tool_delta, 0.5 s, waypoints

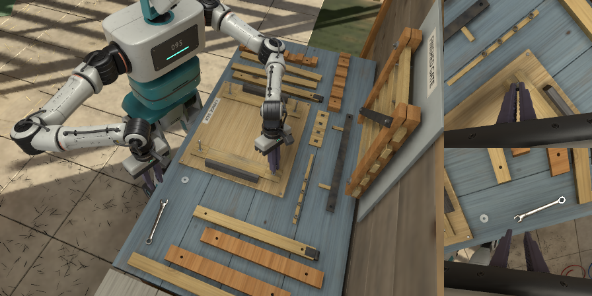R -218 894 507, 1 100 -1, -71 0 -70, 26. L 194 964 609, 15 97 -18, -78 0 -62, 6. Base. Camera 1023, 0 81 58, 100 0 0

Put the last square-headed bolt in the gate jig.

R500500500 L500500501500500500520 B500500500
